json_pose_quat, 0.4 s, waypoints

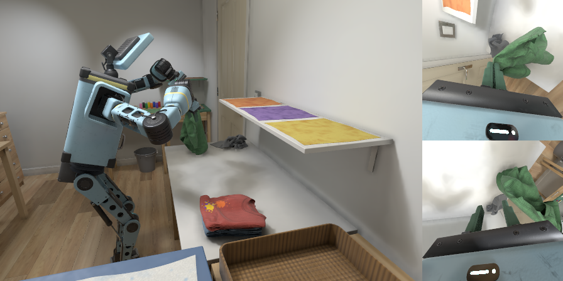R 442 -257 296, 36 40 -84, -38 89 26, 41. L 507 -41 409, 70 -12 -70, -69 12 -71, 2. Base. Camera -20 -1428 598, 41 85 -33, 90 -44 -1
{"right": {"position": [0.442, -0.257, 0.296], "rotation": [0.222, -0.162, 0.945, 0.175], "gripper": 0.041}, "left": {"position": [0.507, -0.041, 0.409], "rotation": [0.247, -0.595, 0.706, -0.295], "gripper": 0.002}, "base": [0.000, 0.000, 0.000]}

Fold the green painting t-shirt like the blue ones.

{"right": {"position": [0.446, -0.256, 0.287], "rotation": [0.188, -0.067, 0.954, 0.223], "gripper": 0.038}, "left": {"position": [0.507, -0.042, 0.409], "rotation": [0.248, -0.594, 0.706, -0.296], "gripper": 0.004}}
